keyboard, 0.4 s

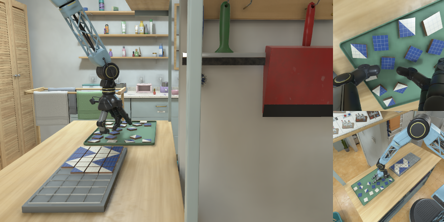R -258 325 1264, 1 100 3, 39 -4 92, 39, tips 0 -32 158, 30 125 157, 0 30 160, -30 125 157. Camera 364, 0 18 98, 100 0 0

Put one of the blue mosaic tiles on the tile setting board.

> a1 f3 e1
